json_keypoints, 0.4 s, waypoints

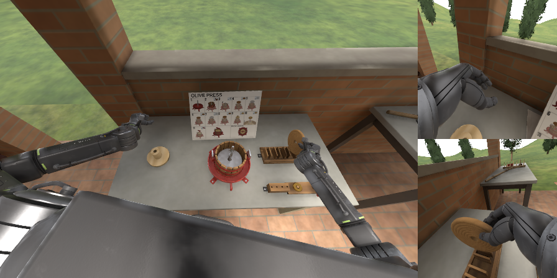R 566 -363 192, 74 17 -64, 23 -97 0, 7, tips 12 28 104, 19 47 106, 5 48 105, -8 33 50, -18 33 45. L 496 381 280, 70 -29 -66, -44 -89 -7, 26, tips 13 -20 104, 18 -59 106, 4 -58 105, -10 -59 102, -23 -60 91. Base. Camera 122 15 775, 54 11 -83, 20 -98 0
{"right": {"points": [476.5, -383.9, 269.5, 562.8, -349.7, 192.1, 569.0, -376.4, 192.1], "thumb": [12.3, 27.6, 104.0], "index": [19.2, 47.4, 105.7], "middle": [5.1, 47.9, 104.8], "ring": [-8.4, 33.4, 50.3], "little": [-17.9, 33.2, 44.7]}, "left": {"points": [412.9, 415.9, 359.1, 486.3, 360.5, 278.6, 506.6, 401.7, 282.0], "thumb": [12.9, -19.9, 104.3], "index": [17.8, -58.7, 105.6], "middle": [3.7, -58.4, 105.0], "ring": [-10.2, -58.6, 101.8], "little": [-22.7, -60.3, 91.5]}, "base": [0.0, 0.0, 0.000]}

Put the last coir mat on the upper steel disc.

{"right": {"points": [477.2, -384.3, 287.5, 564.4, -353.5, 210.3, 568.9, -373.0, 210.4], "thumb": [15.2, 47.6, 97.0], "index": [17.4, 36.1, 100.9], "middle": [4.7, 38.8, 100.3], "ring": [-8.4, 34.8, 47.8], "little": [-17.8, 34.2, 43.1]}, "left": {"points": [412.7, 416.1, 359.0, 486.1, 360.7, 278.5, 506.5, 402.0, 281.9], "thumb": [12.8, -20.0, 104.3], "middle": [4.1, -58.2, 105.3], "little": [-22.6, -59.6, 91.2]}, "base": [0.1, -0.1, 0.000]}
